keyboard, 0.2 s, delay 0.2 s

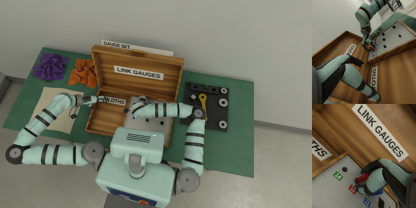R -86 1040 402, -3 100 2, 19 -2 98, 33, tips 12 17 104, 18 63 105, 3 62 105. L -327 980 379, 24 97 9, -90 26 -36, 81, tips 13 10 103, 18 -89 104, 3 -90 105. Base. Camera 1107, 0 93 36, 100 0 0

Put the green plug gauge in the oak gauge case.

R> d2 r23
